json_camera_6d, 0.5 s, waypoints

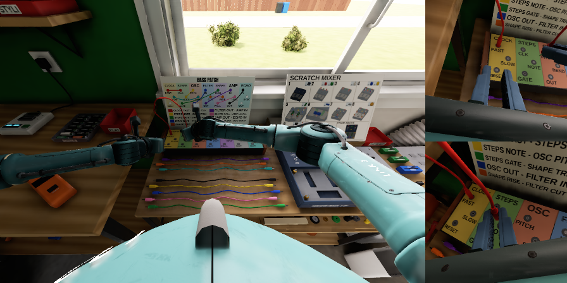R -111 -48 666, -46 -4 89, 81 -42 41, 9. L -220 -4 601, 6 -16 99, 100 6 -5, 17. Base. Head 0 46. Camera 559, 0 -70 -72
{"right": {"position": [-0.111, -0.048, 0.666], "rotation": [-0.350, -0.909, -0.227, 0.814, -0.415, 0.406], "gripper": 0.009}, "left": {"position": [-0.220, -0.004, 0.601], "rotation": [0.048, -0.986, -0.160, 0.997, 0.057, -0.052], "gripper": 0.017}, "base": [0.000, 0.000, 0.000], "head": [-0.001, 0.802]}

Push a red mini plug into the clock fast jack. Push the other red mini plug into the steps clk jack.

{"right": {"position": [-0.133, -0.062, 0.695], "rotation": [-0.345, -0.910, -0.228, 0.819, -0.411, 0.400], "gripper": 0.000}, "left": {"position": [-0.220, 0.000, 0.588], "rotation": [0.054, -0.986, -0.157, 0.997, 0.061, -0.044], "gripper": 0.017}, "base": [0.000, 0.000, 0.000], "head": [-0.001, 0.800]}
